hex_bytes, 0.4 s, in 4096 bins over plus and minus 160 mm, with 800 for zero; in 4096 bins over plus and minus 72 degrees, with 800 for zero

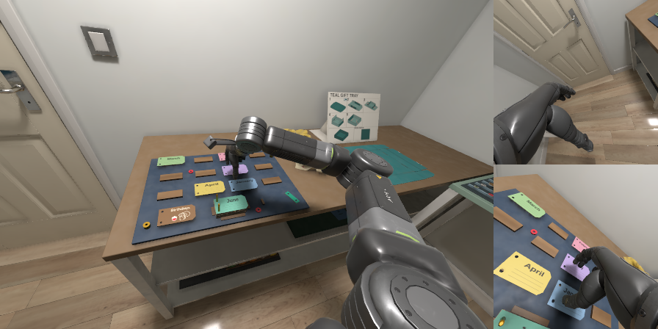R -12 387 466, 0 100 1, -29 -1 96, 69, tips 14 5 124, 24 89 125, 7 89 125, -10 40 66, -22 39 59. L -554 181 -104, 0 100 0, 61 0 -80, 96, tips 15 12 123, 21 -106 124, 4 -106 125, -13 -107 122, -28 -104 102. Base. Head -38 30. Camera 470, 7 61 79, 99 -11 0

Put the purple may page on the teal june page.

726A958E28008008004698008008008008008008008008008008008008008008008027FB801800800800000800800800800800800800800800800800800800800800800800800800800
